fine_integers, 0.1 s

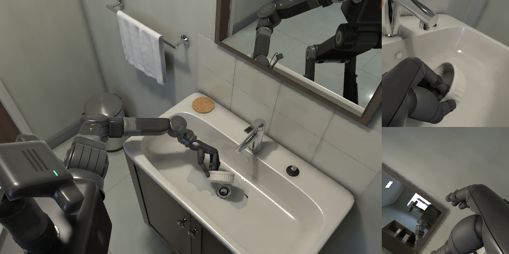R 422 -52 1248, 8 98 16, 99 -10 12, 96, tips 15 -12 123, 21 106 124, 4 106 125, -13 107 122, -28 104 102. L 360 421 834, 13 -81 -57, -99 -13 -4, 0, tips 16 -36 124, 20 -52 126, 3 -49 125, -12 -58 120, -28 -49 109. Camera 299 -242 1876, -1 65 -76, 100 0 -1
42166,-5158,124808,-10936,-11482,-14380,9600,1495,-1202,12307,2112,10563,12425,395,10631,12533,-1254,10666,12163,-2814,10435,10223,36031,42058,83447,17566,-15734,9671,0,1644,-3642,12428,2048,-5193,12603,348,-4926,12519,-1206,-5786,12002,-2795,-4878,10936

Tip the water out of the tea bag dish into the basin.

42160,-5183,124833,-10932,-11468,-14380,9600,1492,-1200,12307,2112,10562,12425,393,10631,12533,-1256,10666,12164,-2815,10434,10224,36312,41866,84075,17363,-13114,9990,0,1938,-6797,10936,1920,-3192,11682,446,-4097,12064,-1248,-5802,12003,-2788,-4874,10936
